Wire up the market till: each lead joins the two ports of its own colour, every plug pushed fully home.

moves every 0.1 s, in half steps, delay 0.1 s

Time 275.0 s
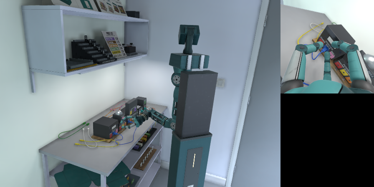C518 R471680604407530482479494598028t500478652i520511652m480511652e571664590

B500500582
B500500580
B500500579
B500500576
B500500573
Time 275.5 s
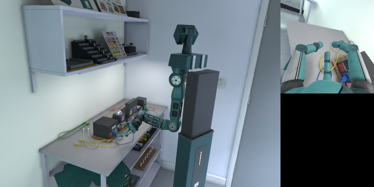C518 R466680570417530454450494586028t500478652i520511652m480511652e566664587

B500500569
B500500564
B500500559
B500500555
R498500502 B500500550
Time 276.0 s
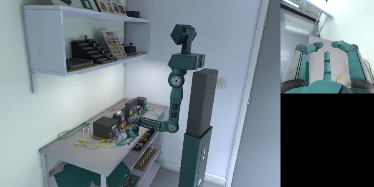C518 R470680541431530434429494571028t500478652i520511652m480511652e563664583

B500500544
B500500537
B500500531
B500500525
B500500519
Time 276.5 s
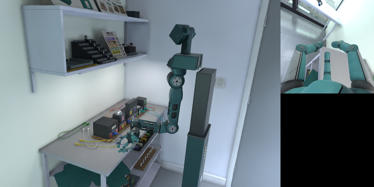C518 R476680524443530424419494558028t500478652i520511652m480511652e561664581

B500500512
R500500502
B508500500
B522500499
B533500499
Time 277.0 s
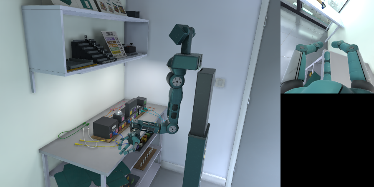C518 R478679521446530422417494555028t500478652i520511652m480511652e559664580

B532500500
B521500500
hold
hold
hold
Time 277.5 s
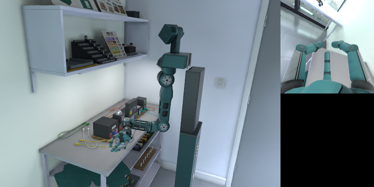C518 R464680527446530421417495555028t500478652i520511652m480511652e548664586

hold
hold
hold
hold
hold
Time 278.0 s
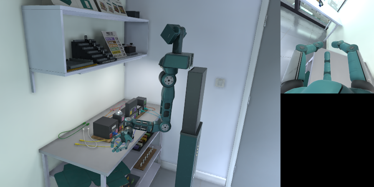C518 R465680526446530421417494555028t500478652i520511652m480511652e548664585

hold
hold
R480498524498514492500
R463494545498528482500
R461492551498532480500
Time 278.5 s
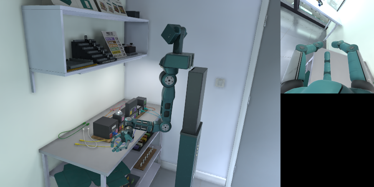C518 R464679528443531424419496558028t500478652i520511652m480511652e548664585

R463490549498532480500
R461490549498534480500
R457492551496534480500
R457494551496532480500
R459492551498532480500
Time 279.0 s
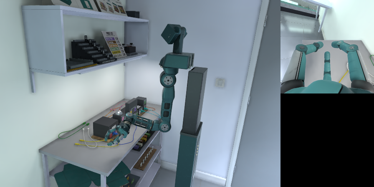C518 R453677543430542443441512580028t500478652i520511652m480511652e548664585

R461490551498534482500
R461492551498534482500
R459492551498532480500
R459492551496532480500
R459492551496534482500
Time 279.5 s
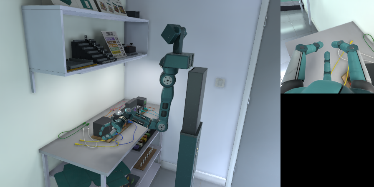C518 R441676558425556464472522593028t500478652i520511652m480511652e543664586

R459492551498534482500
R459490551498532480500
R459490551496532480500
R459492553496534482500
R459494551498534482500
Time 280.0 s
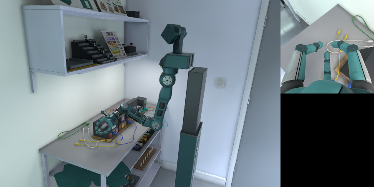C518 R430674573429569485506527596028t500478652i520511652m480511652e533663588

R459492551498534480500
R461492549498532480500
R461492551498532482500
R459492551498534482500
R459492551496534482500
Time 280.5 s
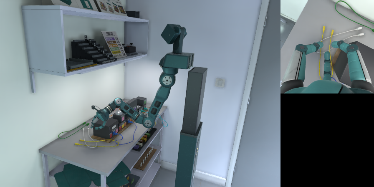C518 R419672588441581504541525588028t500478652i520511652m480511652e519659590

R461492551496532482500
R461490551498532482500
R459490551498534480500
R461492551498534480500
R463492553498532482500
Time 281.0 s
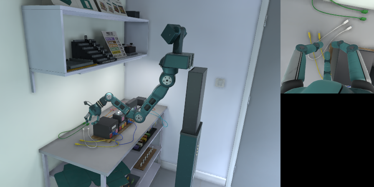C518 R409670602461590518570517569028t500478652i520511652m480511652e502650594

R467494559498532482500
R473496564498532482500
R479498568500532482500
R483500572500532482500
R487502576498532480500
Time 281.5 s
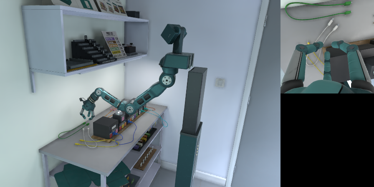C518 R401669619485596525590503544028t500478652i520511652m480511652e486637599

R491504572498530482500
R495502544500518490500
hold
hold
hold
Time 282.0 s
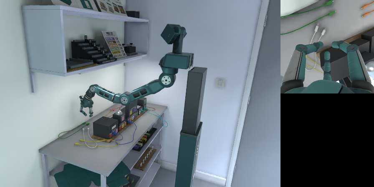C518 R399670634502597525597491524028t500478652i520511652m480511652e477624605

hold
hold
R500504500
R500514500e500514500
R500528500e500530500
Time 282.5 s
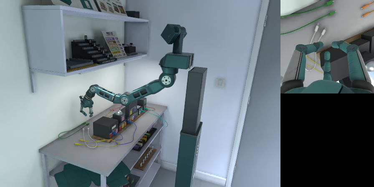C518 R399670633502597525597492525028t500478652i520511652m480511652e478624605

R500542500e500542500
R500550500e500544500
R500550500e502542500
R500542500e500540500
R500540500e500540500
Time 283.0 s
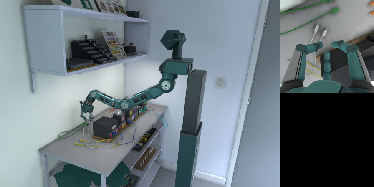C518 R399682633502597525596491525028t500478652i520511652m480511652e478635605

R500538500e500540500
R500540500e500540500
R500538500e500540500
R500538500e500540500
R500536500e500540500
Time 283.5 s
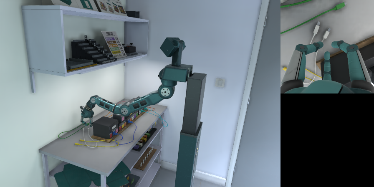C518 R399693633502597526596492525028t500478652i520511652m480511652e478646605

R500528500e498538500
R500514500e498524500
R500504500
hold
hold
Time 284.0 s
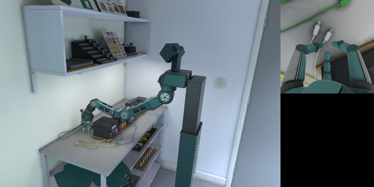C518 R399699633502597526597492525028t500478652i520511652m480511652e478653605

hold
R498504504500502500500
R492510522500506500500
R485518540500508500500
R487526536
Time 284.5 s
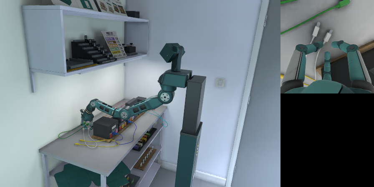C518 R398700635502597526597492523028t500478652i520511652m480511652e477651606

R494530518
R498524506
R498514500
hold
R500506500m500500501
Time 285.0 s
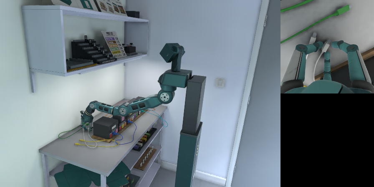C518 R397705640503597525597492521027t500478652i520511652m482511651e475646609

hold
Rt500505500i496497500m503499501
Ri491495500m507496501
Rt500505500m503499501
Rt500499500i495497500m498501501
